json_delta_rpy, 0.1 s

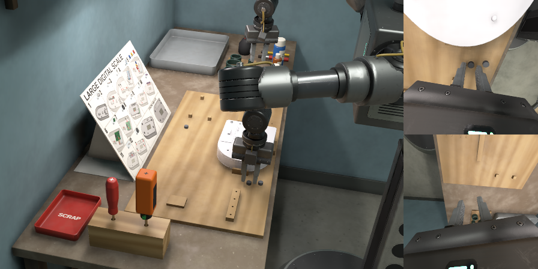R 443 -291 200, 4 -13 -99, 94 33 0, 30. L 388 208 37, 0 0 -100, -100 2 0, 23. Base. Camera 311 1420 936, 16 -83 -53, -98 -21 5

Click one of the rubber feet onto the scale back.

{"left": {"position": {"x": 0.1, "y": -0.2, "z": -2.3}, "rotation": {"roll": 0.0, "pitch": 0.0, "yaw": 0.2}}}
